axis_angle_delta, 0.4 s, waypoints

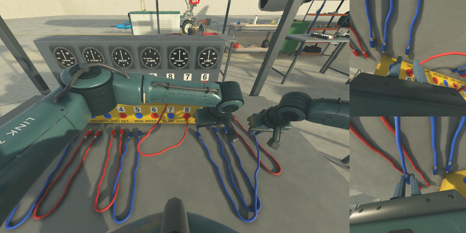R 485 -317 56, 42 -4 -90, 10 99 0, 14. L 482 -112 87, 42 9 -90, -21 98 0, 31. Base. Head 0 40. Camera 115 0 444, 77 0 -64, 0 -100 0

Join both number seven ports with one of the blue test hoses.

right rotation: -0.32 0.55 0.77 0.1; gripper: 0.0
left position: 2.7 0.4 -7.3; rotation: -0.21 0.02 0.98 2.7
base: 0.0 0.0 0.0
head: -0.1 0.0
